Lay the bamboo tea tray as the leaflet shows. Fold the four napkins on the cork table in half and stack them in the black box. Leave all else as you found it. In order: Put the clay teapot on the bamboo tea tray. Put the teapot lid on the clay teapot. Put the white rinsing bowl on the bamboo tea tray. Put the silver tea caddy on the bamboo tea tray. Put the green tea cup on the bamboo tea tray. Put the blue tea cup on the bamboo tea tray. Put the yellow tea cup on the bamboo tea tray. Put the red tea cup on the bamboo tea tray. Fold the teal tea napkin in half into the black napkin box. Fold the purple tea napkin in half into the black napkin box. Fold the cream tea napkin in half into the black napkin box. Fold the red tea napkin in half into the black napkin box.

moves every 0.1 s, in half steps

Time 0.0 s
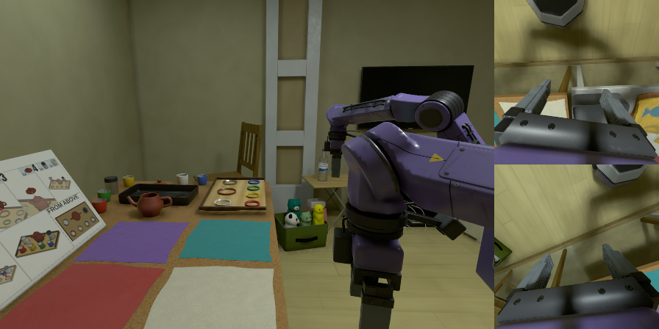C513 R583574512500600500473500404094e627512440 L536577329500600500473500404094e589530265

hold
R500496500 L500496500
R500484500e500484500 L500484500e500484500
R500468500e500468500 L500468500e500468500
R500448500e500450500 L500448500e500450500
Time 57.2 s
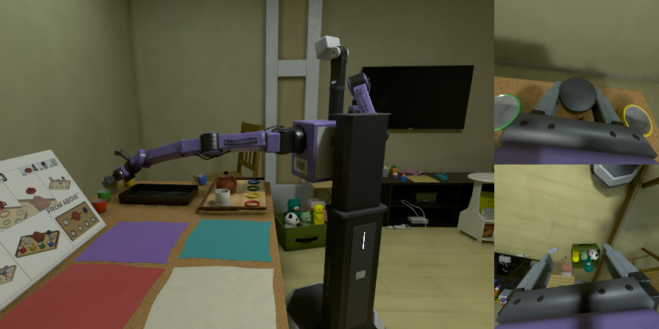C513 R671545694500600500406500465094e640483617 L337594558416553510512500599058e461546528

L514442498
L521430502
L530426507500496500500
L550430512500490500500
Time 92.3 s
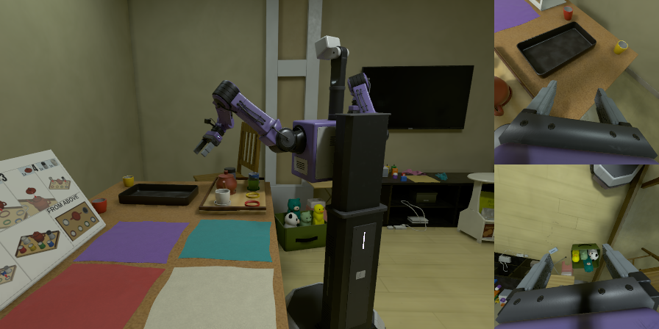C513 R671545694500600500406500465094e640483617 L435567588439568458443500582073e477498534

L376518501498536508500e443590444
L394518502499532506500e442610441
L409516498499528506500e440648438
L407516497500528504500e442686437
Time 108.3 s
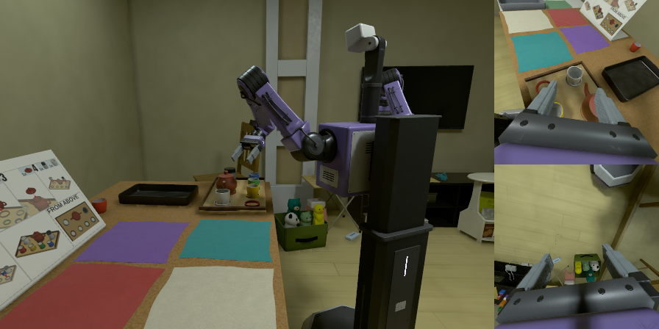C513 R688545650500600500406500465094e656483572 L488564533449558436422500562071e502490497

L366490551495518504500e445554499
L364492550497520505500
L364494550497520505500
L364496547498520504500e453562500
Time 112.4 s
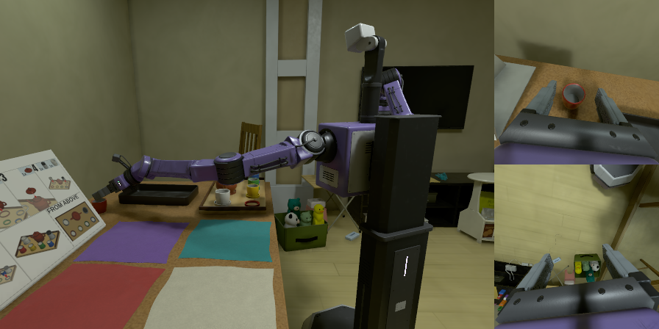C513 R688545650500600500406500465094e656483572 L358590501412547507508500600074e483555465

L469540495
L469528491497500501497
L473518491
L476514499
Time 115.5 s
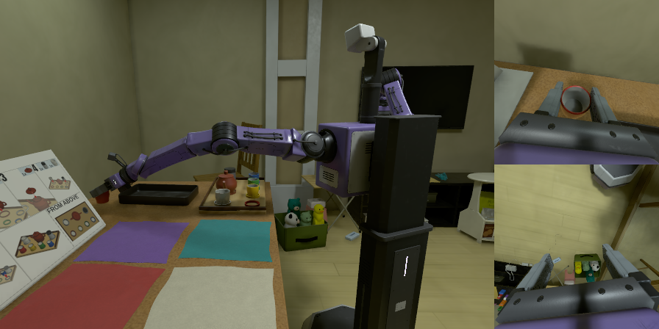C513 R687545650500600500406500465094e656483572 L354586502412547507509501600051e479532477

L555424494e535376502
L575430494e547364513
L597440496501496498500e560356528
L617456499501494498500e571358541
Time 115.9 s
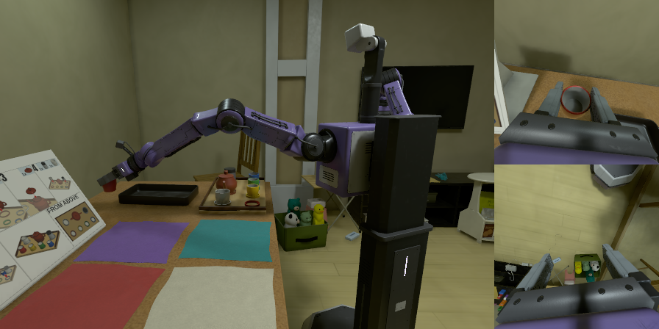C513 R688545650500600500406500465094e656483572 L364575502412546507509500600051e485513478

L632466505e579366552
L639474510501494498500e585380557
L641476514e589394559
L643478515498496499500e593406559
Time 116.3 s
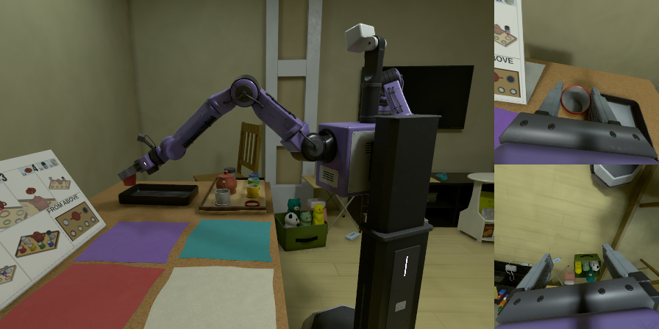C513 R688545650500600500406500465094e656483572 L384570503412546505505500600051e498494484

L642478517498496499500e596418558
L642478517498496499500e600426558
L639480517501496498500e603436557
L629482516501496498500e598448555
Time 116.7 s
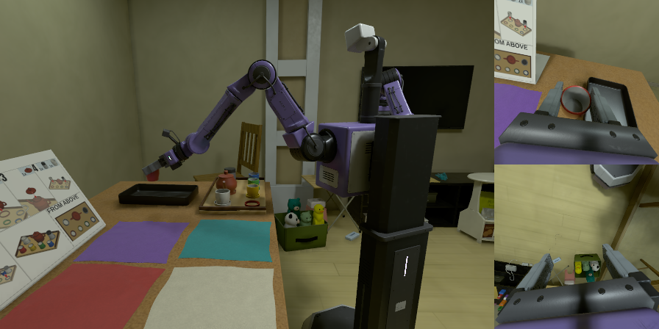C513 R688545650500600500406500465094e656483572 L405566505411546503503500600051e513481492

L612484515e590460548
L584488512498498499500
L559494508
L535498507
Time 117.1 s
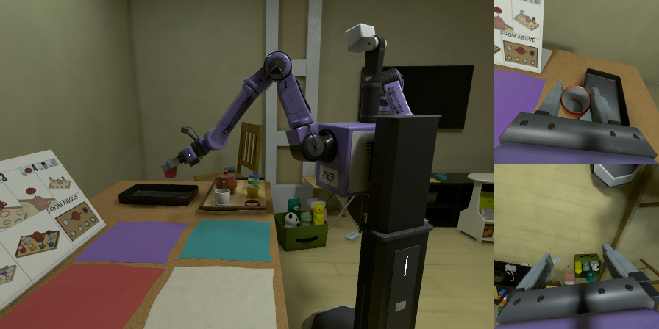C513 R688545650500600500406500465094e656483572 L420564506412547501501499600051e525476498

hold
hold
L501500503
hold
hold
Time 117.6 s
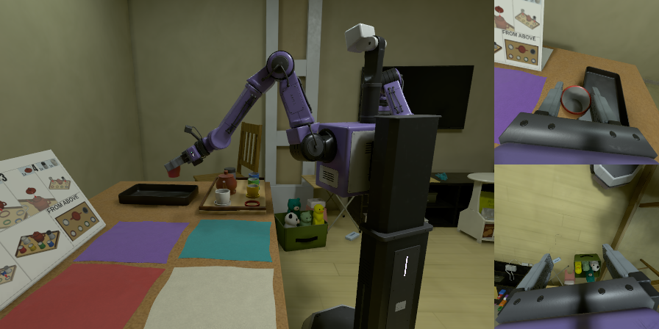C513 R688545650500600500406500465094e656483572 L422564507412547501501500600051e527475499

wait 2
L501500503
R497500501 L500500504 B500500502
R495500502 L501500507 B500500504
R491500504500498500500 L500498509 B500500507
R488500505 L501500512500502500500 B500500509
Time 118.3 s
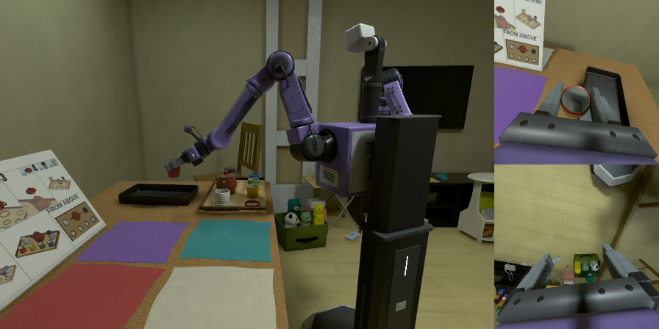C513 R686545651500600500407500464094e655483573 L422564506412547501501500600051e527476499

R486500506500496500500 L501498516 B500500511
R486500506 L501500521500504500500 B500500512
R486500506 L501498530500506500500 B500500514
R488500505500498500500 L501500537500506500500 B500500516
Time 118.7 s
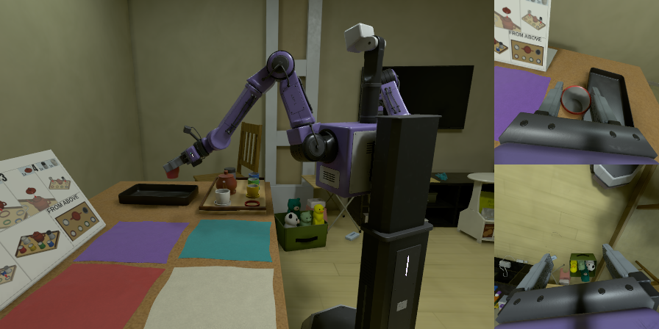C513 R678545654500600500409500460094e652483574 L422564502412547499499500600051e527476498

R488500505 L502500544500506500500 B500500517
R489498503500498500500 L502500548500508500500 B500500518
R489500503500498500500 L503500555500508500500 B500500520
R489500503 L503498560502510501500 B500500522
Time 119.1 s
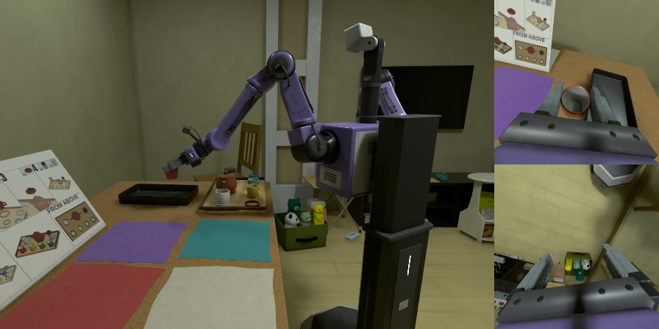C513 R668545658500600500411500454094e648484576 L422564500412547498497500600051e527476496

R489500503500498500500 L503500564502510501500 B500500523
R489500503500498500500 L503500569500512500500 B500500523
R492500503 L504500576500512500500e509506540 B500500524
R495500502 L504498581500512500500 B500500525
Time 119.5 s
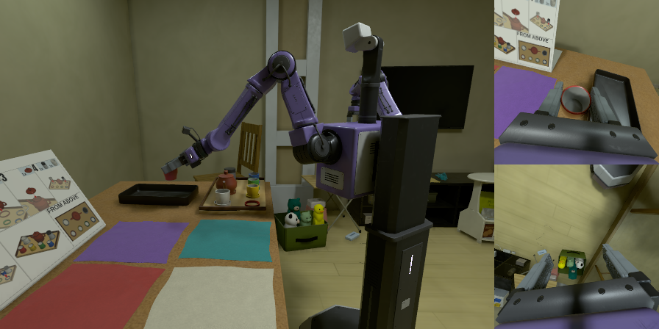C513 R656545661500600500415500448094e642484579 L422564497412547497497500600051e528477495

R495500502500498500500 L505498583500512500500 B500500525
R495500502 L504500585500514500500 B500500526
L503500587500514500500 B500500526
R496500500 L503500587500514500500 B500500526
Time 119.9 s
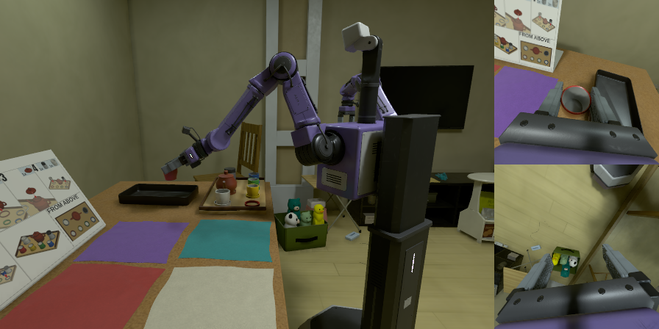C513 R643545664500600500419500441094e635484581 L422564496412547496496500600051e529478495

L502500589500514500500 B500500526
R500500500 L505500590500514500500 B500500526
L504500592500514500500 B500500525
L503500591500514500500 B500500524
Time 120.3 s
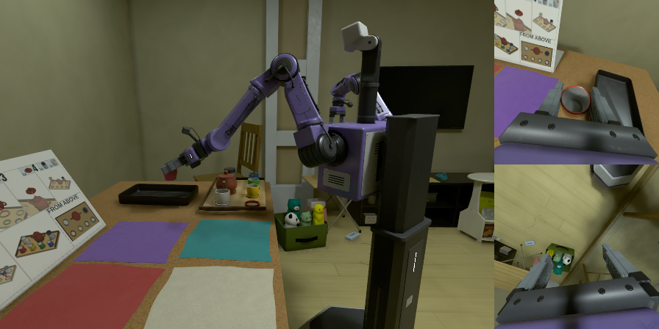C513 R630545666500600500424500435094e629484582 L422564496412547496496500600051e530479495

R504500500 L504500589500514500500 B500500524
R504500500 L503500587500514500500 B500500523
R506500501 L502498584502514501500 B500500522
R507498499500502500500 L503500582501512498500 B500500521
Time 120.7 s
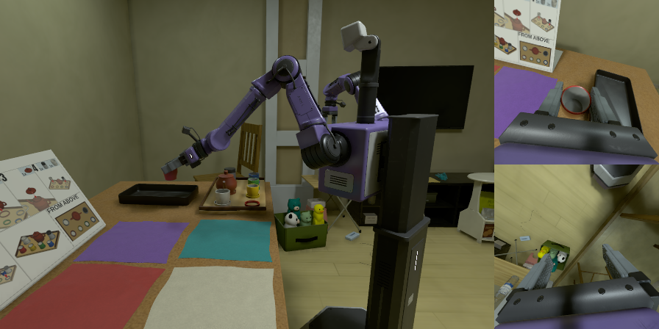C513 R620545666500600500428500430094e624484583 L422564497412547497496500600051e532481495

R509500500 L504500581500512500500 B500500520
R510500498 L504498576500512500500 B500500518
R512500499500502500500 L504500572500512500500e513514536 B500500516
R513500500 L504498567500510500500e512512533 B500500514
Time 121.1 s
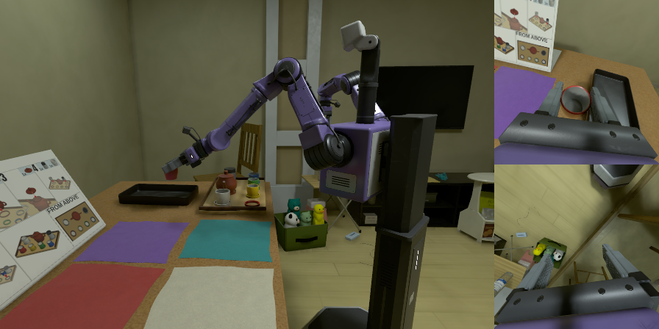C513 R612545667500600500431500427094e620484583 L422564499412547498497500600051e533482496

R513498500500502500500 L504500563500510500500e511512531 B500500513
R513500500 L502498557500508500500 B500500511
R512500499500502500500 L501500550500508500500 B500500510
R513500500 L502500544 B500500507
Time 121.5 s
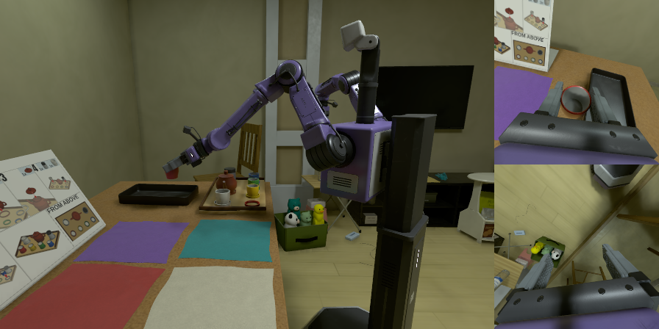C513 R608545667500600500433500426094e617483583 L422564501412547499499500600051e535484498

R513500500500502500500 L501500537500506500500 B500500505
R516500499500504500500 L501498532 B500500503
R516500499 L502498526500504500500
R515500501 L502500519
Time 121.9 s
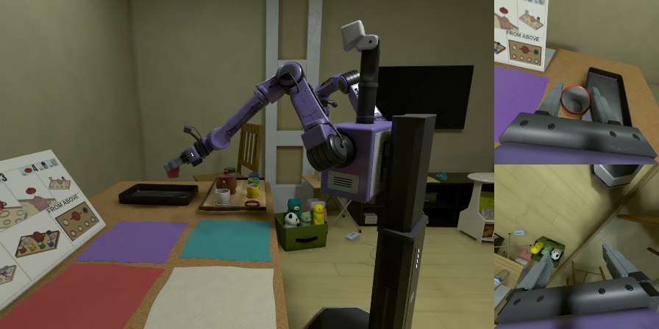C513 R609545666500600500433500426094e617483583 L422564505412547500500500600051e536485499

R513498500500502500500 L502500514
L501500512500502500500
hold
R503500499
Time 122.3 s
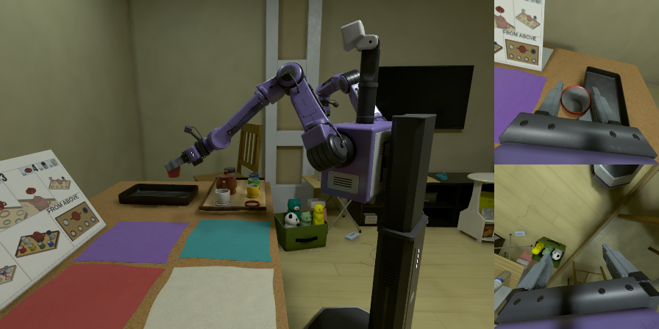C513 R610545667500600500432500427094e618483583 L422564507412547501501500600051e536486500

hold
hold
hold
L501500507 B500500502
R494500499 L501500512500502500500 B500500506
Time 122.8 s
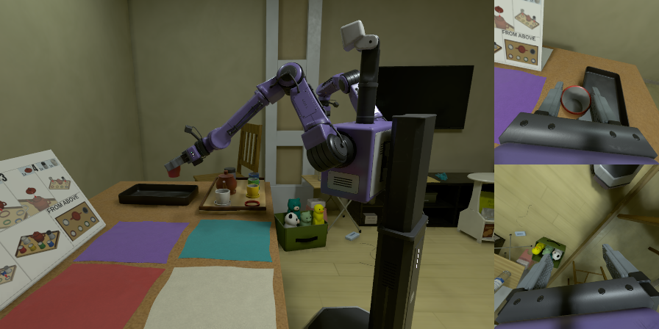C513 R610545666500600500432500426094e618483583 L422564507412547501501500600051e536486500

R485500499500498500500 L501500516 B500500512
R474500498500496500500 L501500516 B500500516
R471498499500494500500 L501500516500504500500 B500500516
R479498498 L501500521 B500500513
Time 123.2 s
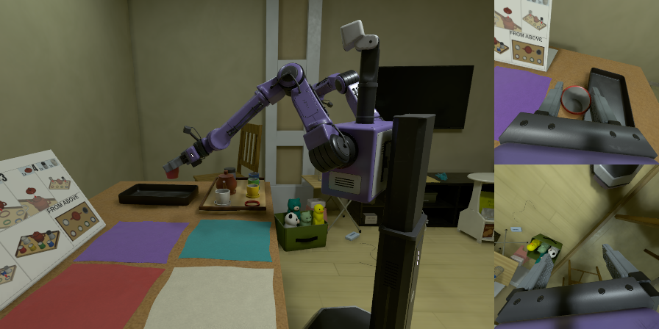C513 R600545666500600500437500423094e614483583 L422564502412547499499500600051e537487499

R496500500500498500500 L502498526500504500500 B500500507
R515500501500502500500 L503498533500504500500
R526502502500504500500 L502498535500506500500
R528500503 L502500530
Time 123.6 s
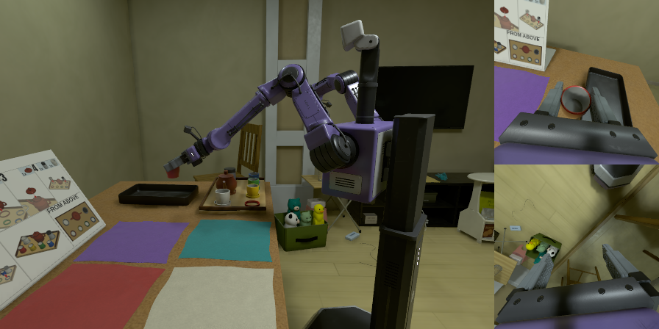C513 R600545666500600500437500422094e613483583 L422564505412547500500500600051e538487499

R520500501500504500500 L502500521
L501500512
hold
hold
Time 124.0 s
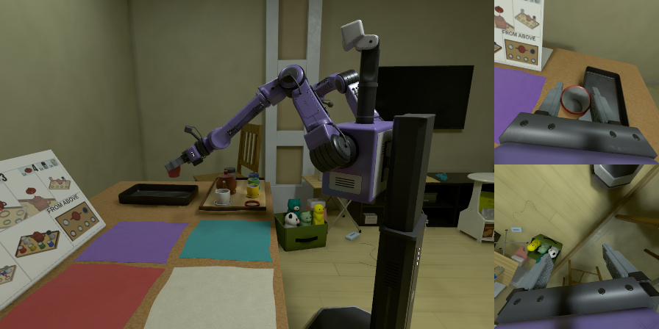C513 R602545666500600500436500423094e614483583 L422564507412547501501500600051e538488500

hold
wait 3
Le493494487
Le490490479
hold
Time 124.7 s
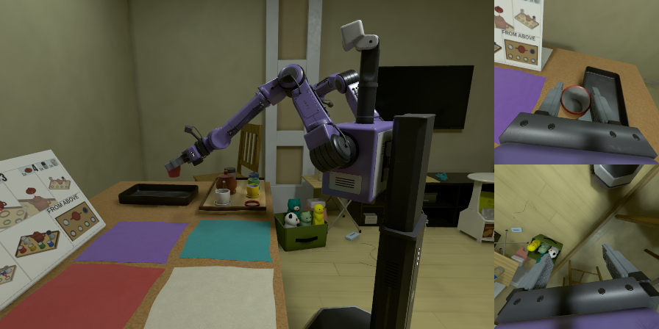C513 R602545666500600500436500423094e614483583 L422564507412547501501500600051e537487499

hold
hold
hold
hold
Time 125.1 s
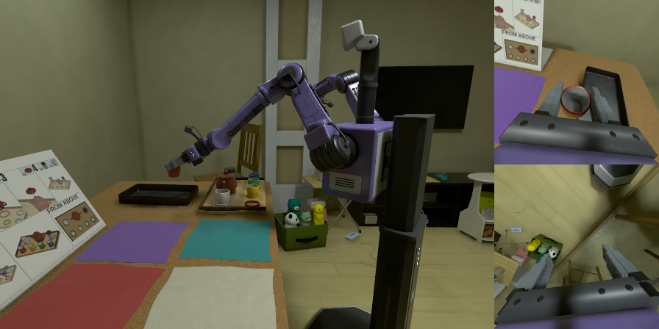C513 R602545666500600500436500423094e614483583 L422564507412547501501500600051e537487498

B500500502
B500500508
B500500520
R498500499 L499500497 B500500533
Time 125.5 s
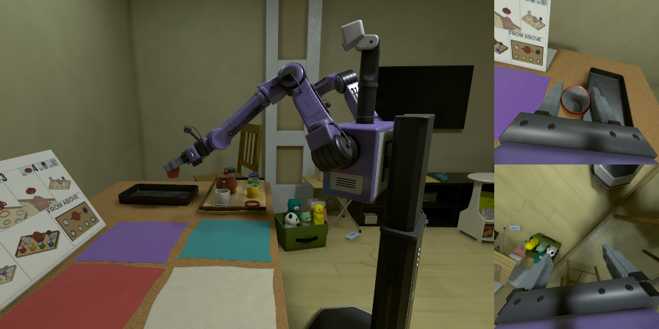C513 R597545666500600500438500421094e612483583 L422564501412547498498500600051e537487496

R496498498 B500500545
R495498497 L498502495 B500500554
L500500496 B500500563
B500500571
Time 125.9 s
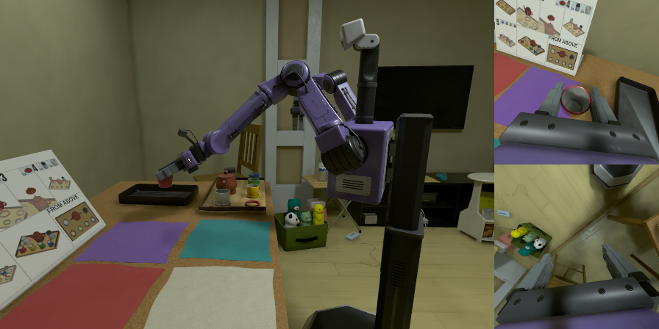C513 R569545661500600500451500413094e599483582 L424564470413547484482500598051e537486485

R498500499 L502498496 B500500577
B500500581
B500500584
B500500585
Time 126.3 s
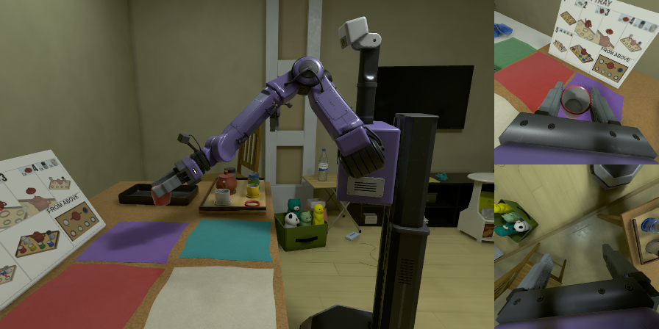C513 R532545646500600500473500404094e580483577 L435564427419547465460500592051e542486467

B500500583
B500500579
B500500574
B500500568
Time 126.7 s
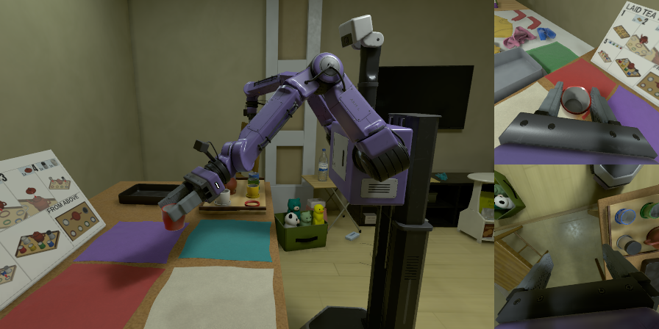C513 R502545625500600500494500400094e563483567 L454564390429547448441500581051e550486452

B500500560
L499500502 B500500550
B500500539
R503500504 L498498504 B500500527
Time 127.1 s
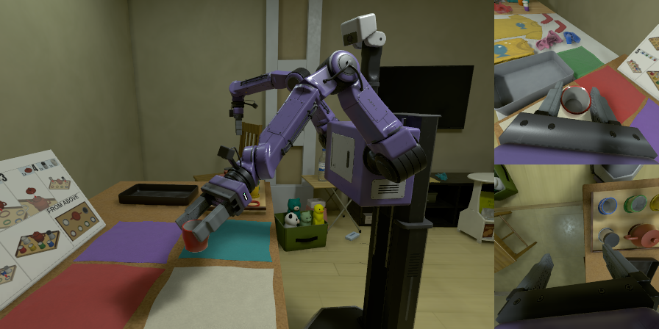C513 R485545608500600501508501400094e553483558 L470564369436547439431500572051e557486443

B500500514
R504500505 L497498505
hold
R503500504
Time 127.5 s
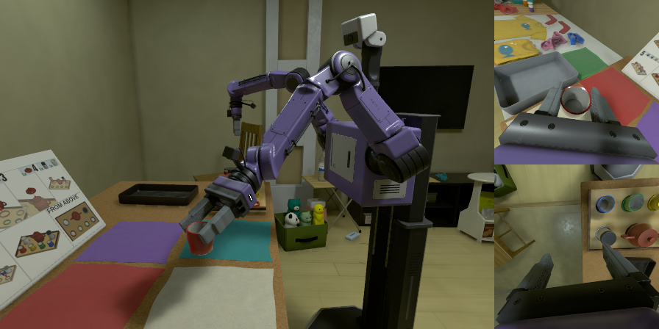C513 R484545607500600500509500400094e551483557 L471564368437547438430500571051e558487442

hold
hold
hold
L500500513500502500500
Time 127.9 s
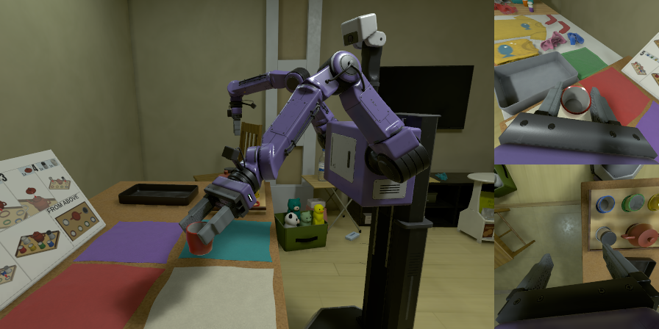C513 R484545607500600500509500400094e551483557 L471564368437547438430500571051e558487442

L498498530500506500500e511492501
L493498557500510500500e521486504
L491498583500516500500e529480501
L487500608500520500500e534478504
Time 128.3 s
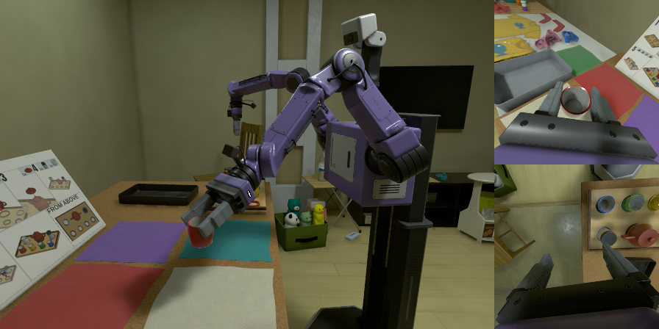C513 R484545607500600500509500400094e551483557 L470564376434547441434500575051e560485443

L485500630500524500500e538476501
L483500642500528500500e538476497
L485500647500528500500e535478493
L487500648500530500500e531480487
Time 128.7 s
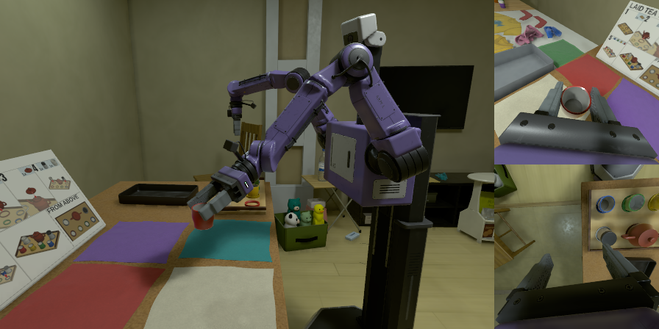C513 R484545607500600500509500400094e551483557 L468564397427547451444500583051e566482444

L489500649502528501500e526484480
L493500649502530501500e523486482
L498500649502530501500e520490492
L505500649500530500500e517490489
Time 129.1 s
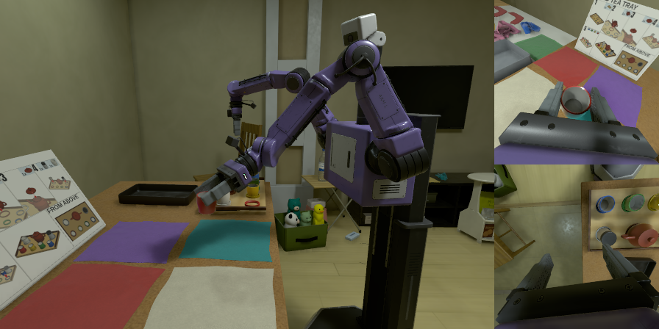C513 R484545607500600500509500400094e551483557 L467564420420547463458500591051e570479442

L513502650500530500500e514492489
L523504649500530500500e509492478
L528504647500530500500e509494482
L539504644500530500500e504496475
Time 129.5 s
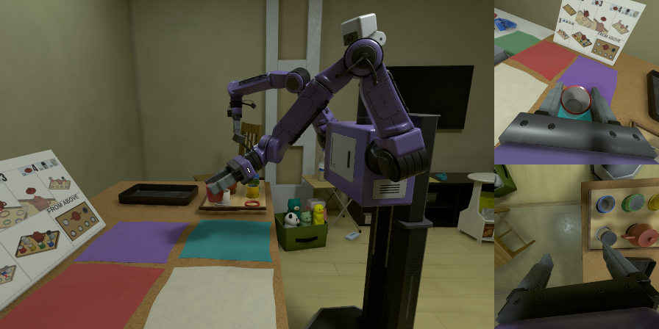C513 R484545607500600500509500400094e551483557 L470565442415547475472500596051e572478440

L544504642500530500500e498498470
L552506639500530500500e488504453
L559506636503528499500e474510442
L565508632503528499500e468514448
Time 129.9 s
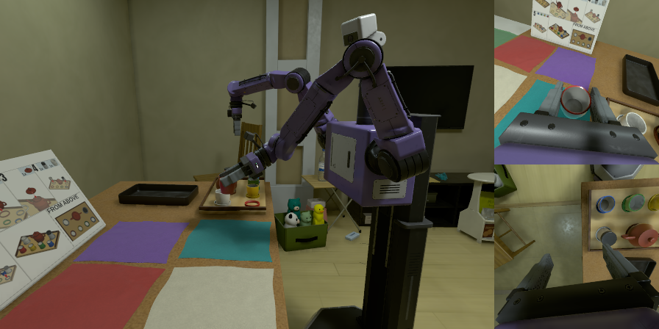C513 R484545607500600500509500400094e551483557 L478566464413547488487500599051e571478435

L570506630503528499500e465518459
L573506630500528500500e472516488
L574506628500528500500e483510516
L567506620500526500500e493504535
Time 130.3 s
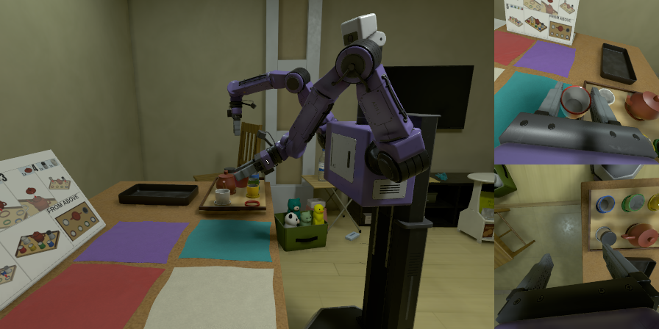C513 R484545607500600500509500400094e551483557 L489566483412547501501500600051e567480432

L561508605500524500500e497502541
L547508583500520500500
L535506558
L521502533500508500500
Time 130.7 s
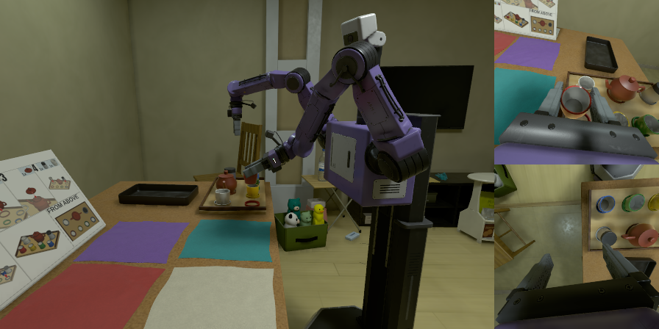C513 R484545607500600500509500400094e551483557 L496568496412547509511500599051e566481437

L511500517
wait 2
L500500500
hold
L500502500
L500510504
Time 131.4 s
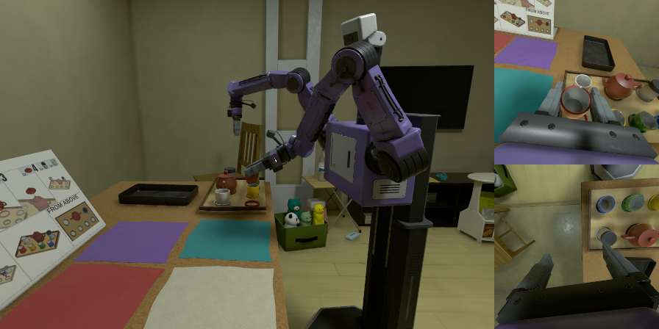C513 R484545607500600500509500400094e551483557 L497568498412547510512500599051e567481439

L501520512
L502538523
L501554532502502501500e466530545
L502566535e449542542
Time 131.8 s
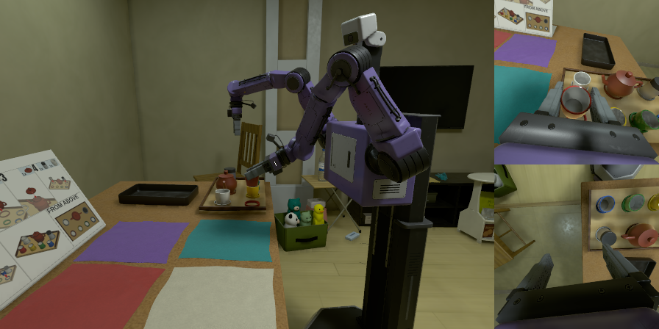C513 R484545607500600500509500400094e551483557 L497572500412547510512500599051e564483443

L501568532e440550530
L502564523e444548525
L502558514
L503550508e464534518
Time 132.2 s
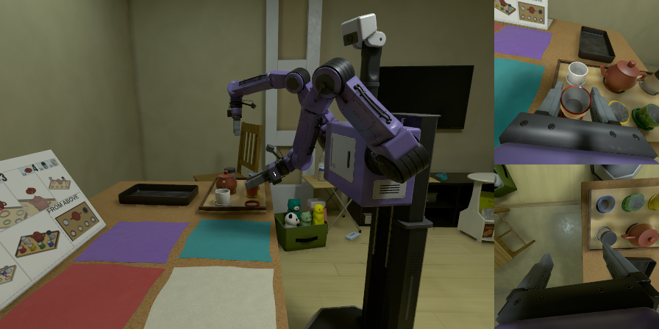C513 R484545607500600500509500400094e551483557 L497582504412547511513500599051e556490448

L503540504e469530509
L502526501
hold
hold
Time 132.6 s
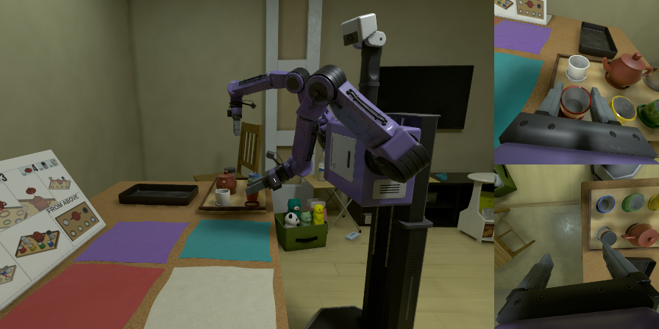C513 R484545607500600500509500400094e551483557 L497587505412547512513500599051e552494449

hold
hold
L502504501e492506494
L500510500e485514490
L500514500e478520486
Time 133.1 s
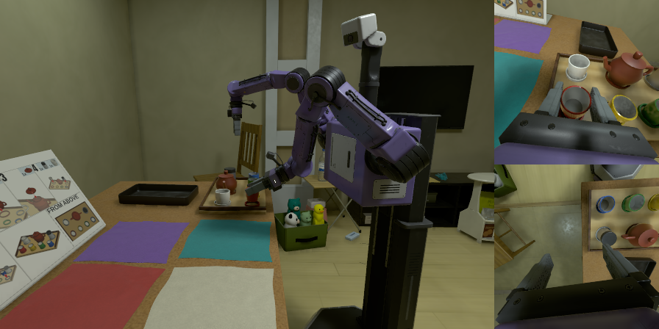C513 R484545607500600500509500400094e551483557 L497588505412547512513500599051e551495449

L500516500e475522487
L500516500501500498500
L503518499
L503518499
